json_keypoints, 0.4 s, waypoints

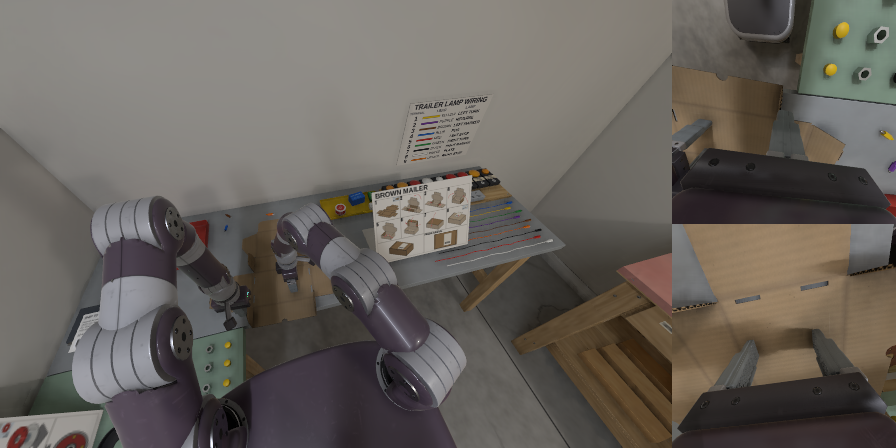R 485 6 15, 0 0 -100, -99 11 0, 76. L 379 179 88, 1 -2 -100, 12 99 -2, 0. Base. Camera 14 -22 849, 63 -19 -76, -29 -96 0
{"right": {"points": [484.8, 5.5, 134.8, 532.7, 0.5, 14.8, 437.0, 10.8, 14.8]}, "left": {"points": [378.2, 181.5, 208.2, 380.3, 188.9, 88.0, 378.0, 169.0, 88.4]}, "base": [0.0, 0.0, 0.000]}

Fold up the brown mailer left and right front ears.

{"right": {"points": [484.7, 5.0, 127.3, 532.7, -0.1, 7.4, 437.2, 10.3, 7.2]}, "left": {"points": [340.4, 176.9, 209.5, 342.4, 186.5, 89.4, 340.0, 166.7, 89.5]}, "base": [0.1, 0.1, 0.000]}
